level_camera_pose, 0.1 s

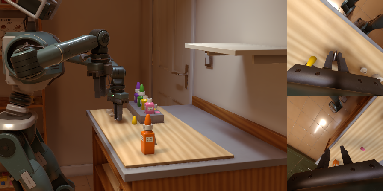R -161 257 1427, 0 100 0, 37 0 93, 33. L -117 423 1746, 0 100 0, -61 0 79, 15. Base. Camera 1320, 0 18 98, 100 0 0
R460564607500600500537500593033 L471606687500600500439500579015 B500500500

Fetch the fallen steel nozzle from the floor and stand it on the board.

L471607687500600500439500579011
